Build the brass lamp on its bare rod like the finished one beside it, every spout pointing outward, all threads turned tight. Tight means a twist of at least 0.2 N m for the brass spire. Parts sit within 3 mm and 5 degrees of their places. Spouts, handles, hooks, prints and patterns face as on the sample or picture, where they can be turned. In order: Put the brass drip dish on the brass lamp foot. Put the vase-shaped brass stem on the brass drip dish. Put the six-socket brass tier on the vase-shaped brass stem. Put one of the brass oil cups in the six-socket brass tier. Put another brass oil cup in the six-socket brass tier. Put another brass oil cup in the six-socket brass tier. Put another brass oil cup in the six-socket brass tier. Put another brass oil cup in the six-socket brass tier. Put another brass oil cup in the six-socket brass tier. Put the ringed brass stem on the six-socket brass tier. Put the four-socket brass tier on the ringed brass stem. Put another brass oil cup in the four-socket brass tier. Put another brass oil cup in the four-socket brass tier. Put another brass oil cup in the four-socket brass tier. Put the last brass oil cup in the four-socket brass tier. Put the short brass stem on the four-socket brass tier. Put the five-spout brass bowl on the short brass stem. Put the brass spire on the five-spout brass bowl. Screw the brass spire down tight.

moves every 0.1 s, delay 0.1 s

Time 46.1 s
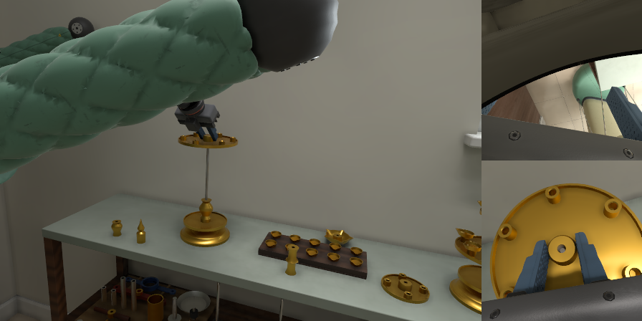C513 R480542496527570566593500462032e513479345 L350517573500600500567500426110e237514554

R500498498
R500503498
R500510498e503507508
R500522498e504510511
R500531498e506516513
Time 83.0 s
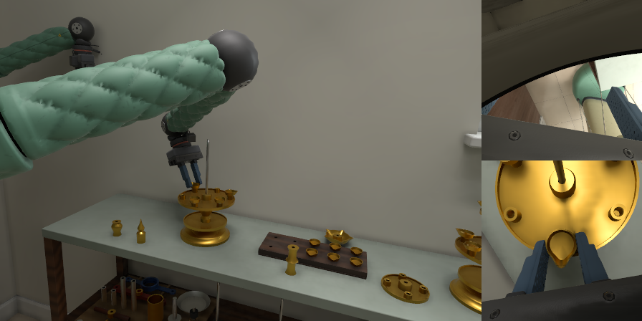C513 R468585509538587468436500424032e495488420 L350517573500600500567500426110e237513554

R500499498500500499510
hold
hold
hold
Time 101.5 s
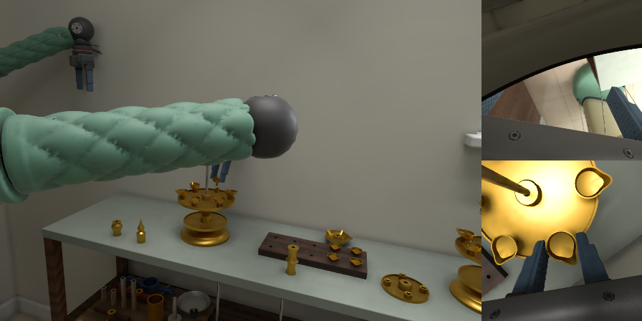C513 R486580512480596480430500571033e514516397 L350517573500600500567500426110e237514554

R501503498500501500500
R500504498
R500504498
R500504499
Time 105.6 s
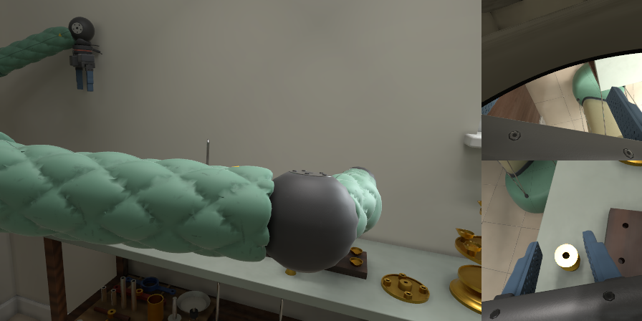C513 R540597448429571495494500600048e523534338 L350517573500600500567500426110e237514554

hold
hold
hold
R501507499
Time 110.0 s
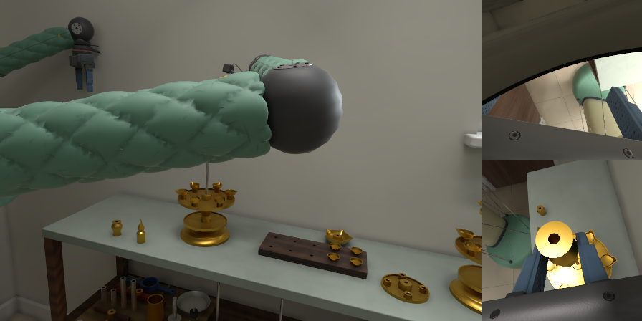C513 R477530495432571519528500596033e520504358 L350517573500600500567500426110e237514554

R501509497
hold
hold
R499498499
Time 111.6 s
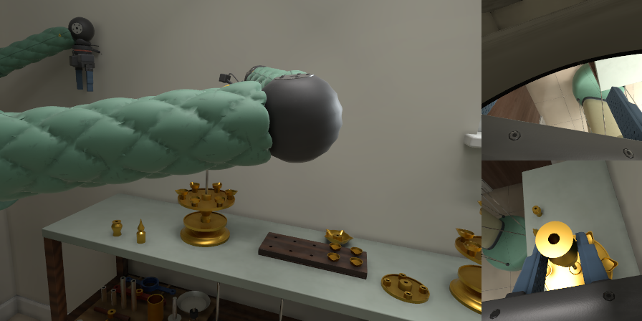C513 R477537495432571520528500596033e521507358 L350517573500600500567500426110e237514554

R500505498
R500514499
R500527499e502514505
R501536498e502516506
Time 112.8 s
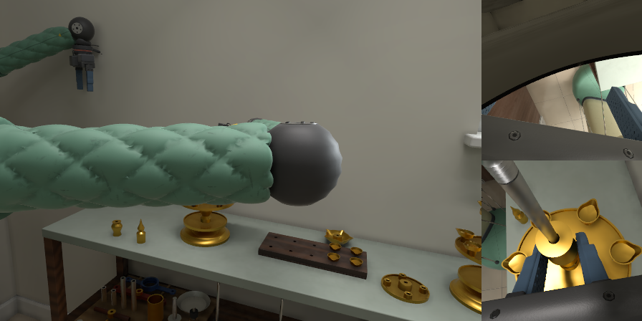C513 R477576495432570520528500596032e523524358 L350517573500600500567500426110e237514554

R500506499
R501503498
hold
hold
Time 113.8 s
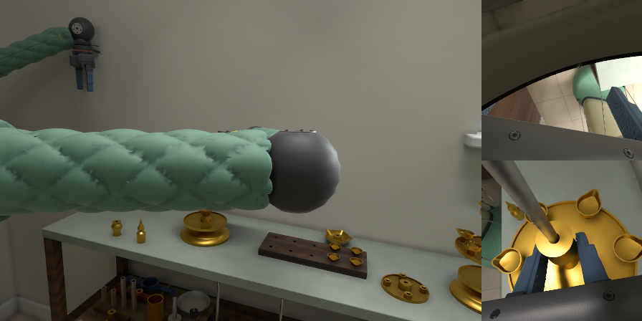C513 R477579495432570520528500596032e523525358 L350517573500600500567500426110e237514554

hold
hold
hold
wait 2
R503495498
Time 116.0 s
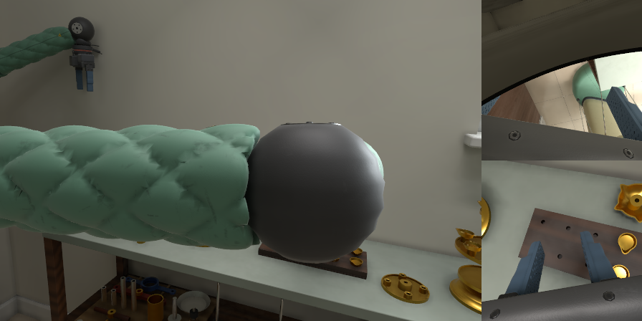C513 R557584466497578563600501503042e518517313 L350516573500600500567500426110e237514554

R555513476497533500500e499484504
R554513476497532500500
R555513475496533500500
R555513474497534501500
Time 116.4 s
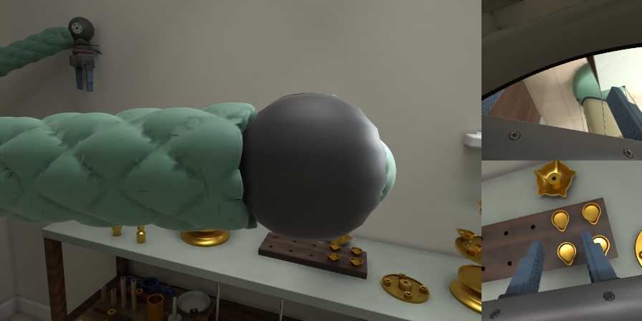C513 R580590455525581553590501457042e517511314 L350516573500600500567500426110e237514554

R554513474497533501500e505507517
R554515473497532501500
R556517472497529501500
R552520475498523501500
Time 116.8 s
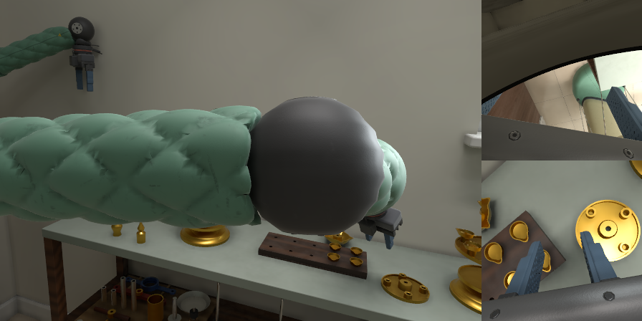C513 R604596444544583535562501421042e519514319 L350516573500600500567500426110e237514554

R539527480499515501500
R524530487499509500500e506513525
R510524494
R503515498
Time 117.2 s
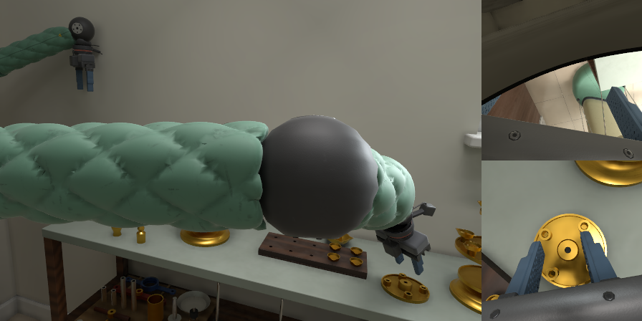C513 R616608438547584527549500413042e521518325 L351516573500600500567500426110e237514554

R499506500
hold
hold
hold
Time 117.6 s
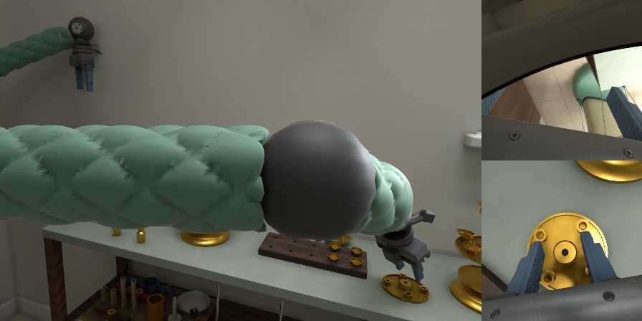C513 R616610438548584526549500413042e521519325 L350516573500600500567500426110e237514554

hold
R499506499
R498513499
R499516499
R499514499
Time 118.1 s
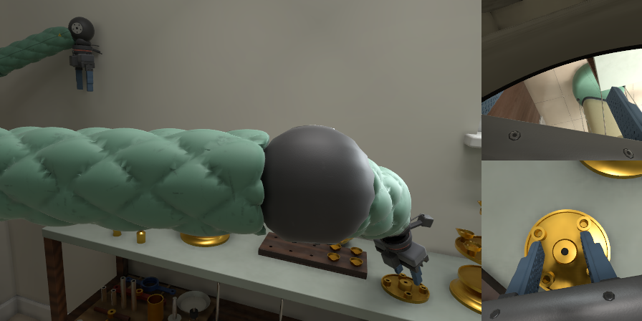C513 R616615438548584526549500413042e521521327 L350516573500600500567500426110e237514554

R499510498
R499505499
hold
R499499499
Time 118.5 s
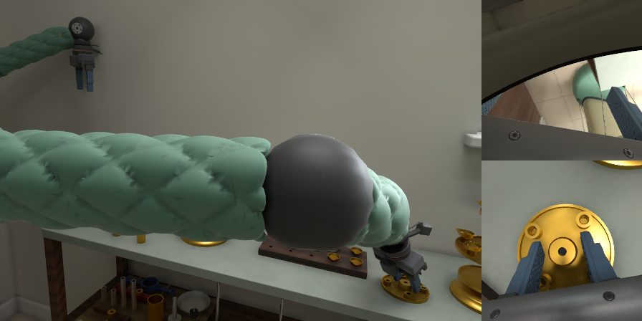C513 R616618438548584526549500413042e521522327 L350516573500600500567500426110e237514554

R499499499500500500460
R500499499500500500460
R500499499500500500460
R499498499500500500469
hold
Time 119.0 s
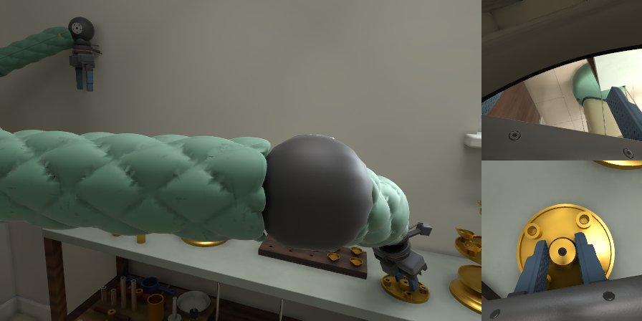C513 R616618438548584526549500413030e521522327 L350516573500600500567500426110e237514554

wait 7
R499494499
R498489499
R497477500e500492504
R493466501e499486501
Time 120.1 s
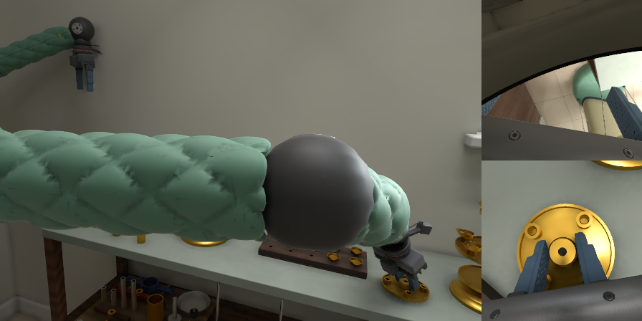C513 R615616438547584526549500413031e521521326 L351516573500600500567500426110e237514554

R479460505
R464463509
R457467512500501500500
R454470513e498486499
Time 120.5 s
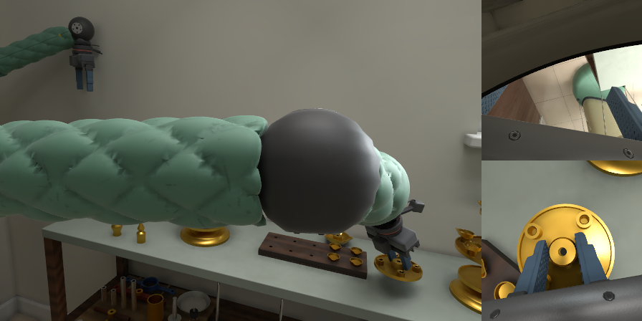C513 R605601441548584526549500413031e519513320 L350516573500600500567500426110e237514554

R453473514e498486501
R454473514500501500500e499488504
R453473514e499488505
R455473514500501501500e499486508
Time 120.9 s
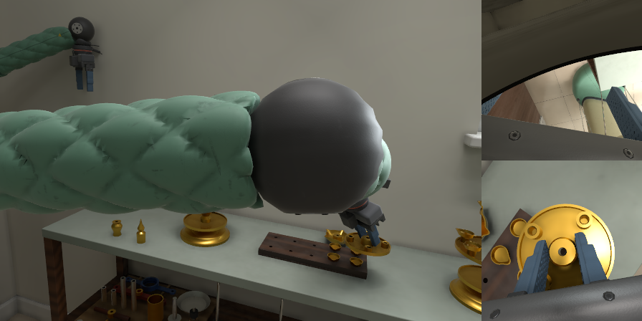C513 R586590447549584525547500412031e518507318 L350516573500600500567500426110e237514554

R455472516
R455471517500501500500
R456471518
R457470518500501500500e500484519
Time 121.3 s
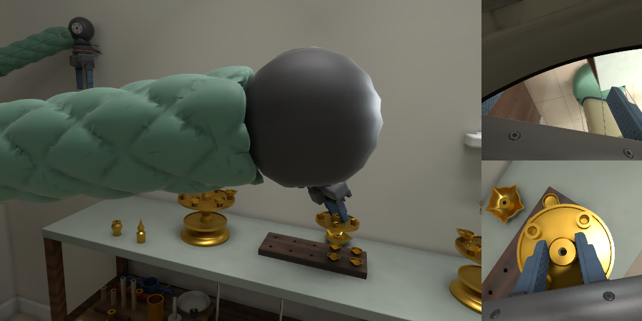C513 R567579455549584525546500411031e517502320 L350516573500600500567500426110e237514554

R457469519500502500500e499480522
R457469519e499481524
R459470519500501500500e499483524
R459468521e498480527
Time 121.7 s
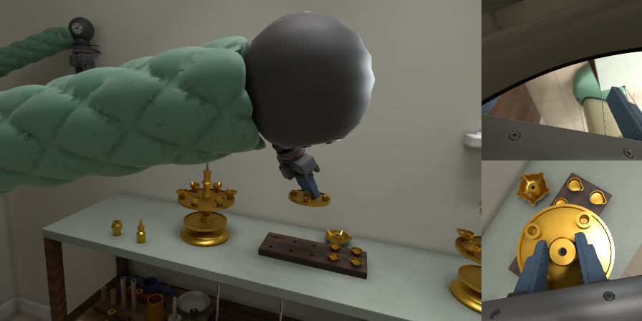C513 R550567463549584524544500410031e516493327 L350517573500600500567500426110e237514554

R460469520500501501500e498481528
R460469520e497481529
R460469520501501500500e495479530
R460469519501502500500
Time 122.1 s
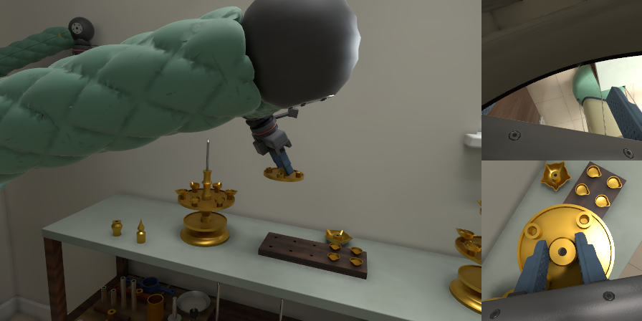C513 R533554473549584523543500410031e514484337 L350517573500600500567500426110e237514554

R460469519
R459469520500501500500
R459472519e491479534
R458472518500501500500e489478535
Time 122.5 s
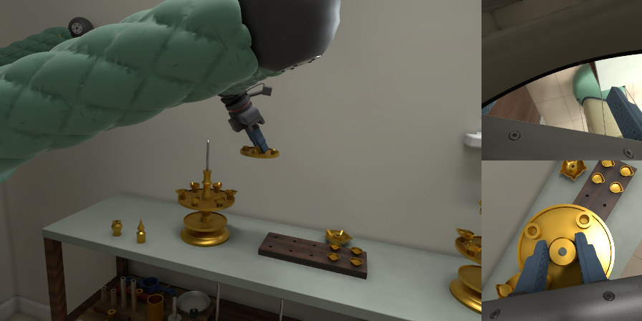C513 R515542482550584522541500409031e511475348 L350517573500600500567500426110e237514554

R457473517e488480534
R454476517500501500500e488481536
R452480515e487482536
R453486513e487485535
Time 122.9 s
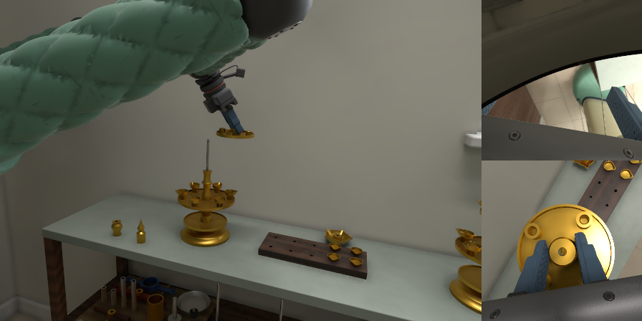C513 R496532491550584521540500408031e506465361 L350516573500600500567500426110e237513554

R461501510e491494532
R471512507e495500529
R485517502e499506521
R495515499e502508513
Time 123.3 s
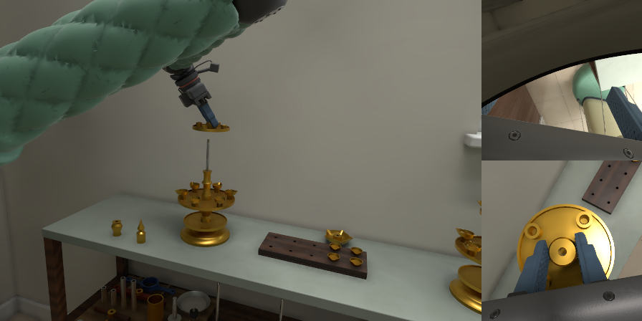C513 R481534496550584521539500408031e503463370 L350517573500600500567500426110e237513554

R500507498
hold
hold
hold
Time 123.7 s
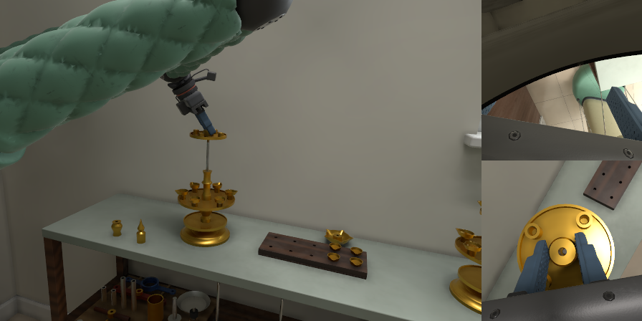C513 R481537496550584521540500408031e504464371 L350516573500600500567500426110e237514554

hold
R501500498
R501503498
R501504498
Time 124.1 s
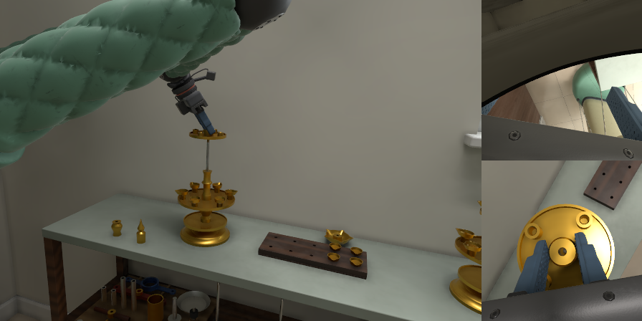C513 R481538496550584521540500408031e504465371 L350517573500600500567500426110e237513554

R500503498
R499503498
R499504498
R499503498
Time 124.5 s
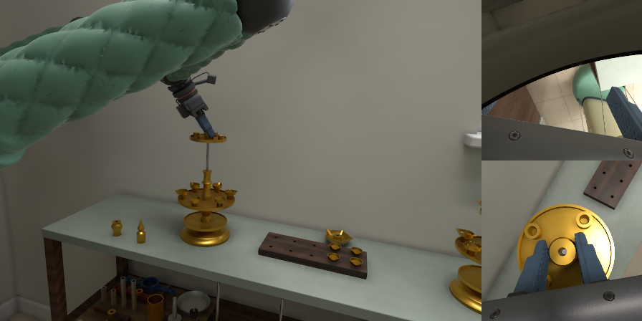C513 R481540496550584521540500408031e505466371 L350517573500600500567500426110e237514554

hold
hold
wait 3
R501498498
hold
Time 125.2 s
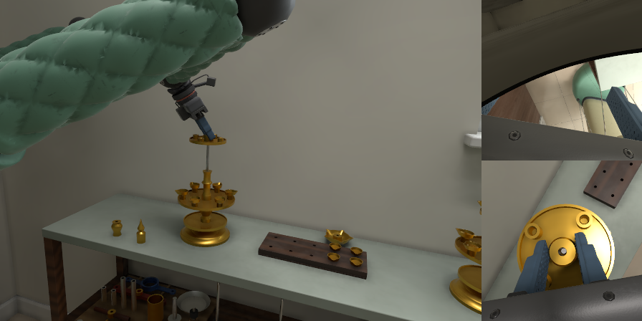C513 R481541496550584521540500408031e505466371 L350517573500600500567500426110e237513554

hold
hold
R499505498
R499514498
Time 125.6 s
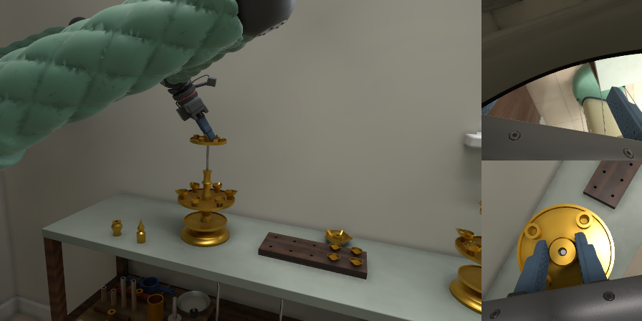C513 R481542496550584521540500408031e505467371 L350517573500600500567500426110e237513554

R500526498e503512513
R500534498e504515515
R500535499e505518516
R500531499501501499500e505518516
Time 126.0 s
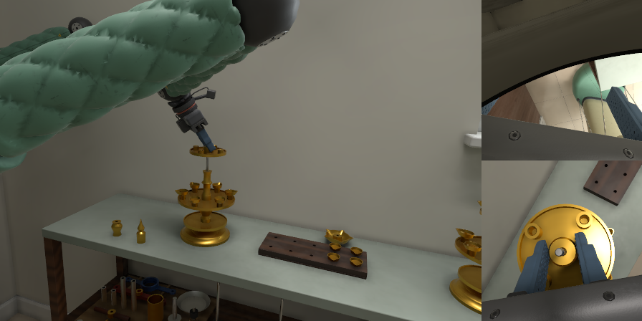C513 R481554496550584521540500408031e507472375 L350517573500600500567500426110e237514554

R499521498e503513513
R499514498e502510511
R499506498e502507507
R499502498e501505506
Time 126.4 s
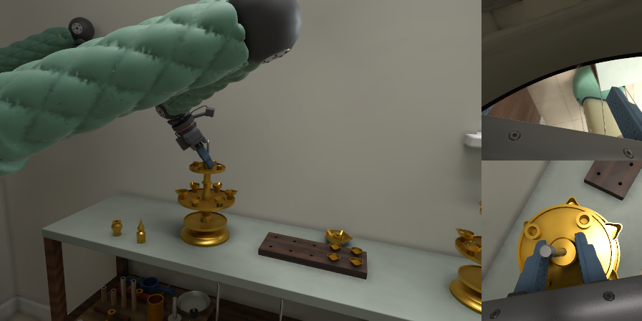C513 R481564496551583521539500408031e508476378 L350517573500600500567500426110e237514554

R500500498e501504505
Re500503505
hold
hold
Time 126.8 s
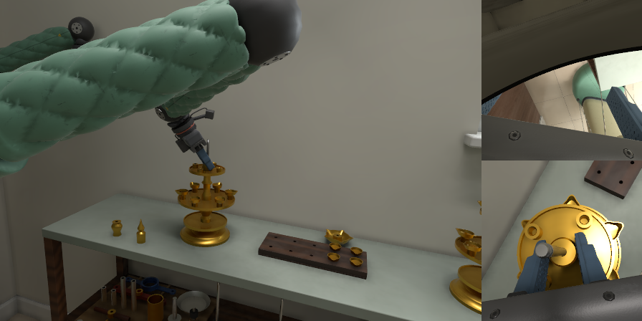C513 R481564496551583521539500408031e508476378 L350517573500600500567500426110e237514554

R500499499500500500510
hold
hold
R500499498
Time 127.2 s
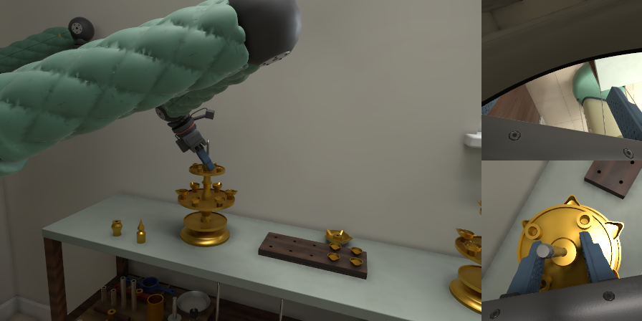C513 R481564496551583521539500408041e508476378 L350517573500600500567500426110e237514554

R499497497
R493487495
R485476491501500500504
R476468481500499501500e494484492
R473469471499496502500e496484482
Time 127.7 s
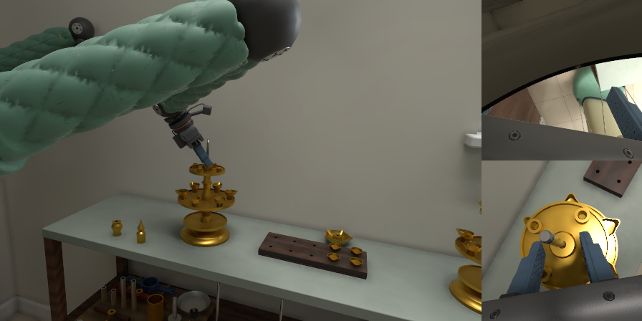C513 R477558493551583522539501408041e507471374 L350517573500600500567500426110e237514554

R483488459497491505500e507500466
R501510453495486509500e518520450
R529516463493483511500e522533443
R551512477492481511500e519536446
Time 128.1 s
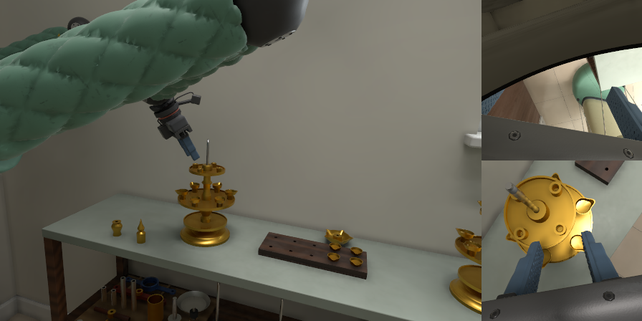C513 R472556477539589524553500415045e512476353 L350516573500600500567500426110e238513554

R562507488491480511500e513531458
R562503494491480510500e509525473
R562501497490480509500e507521488
R562502497489480508500
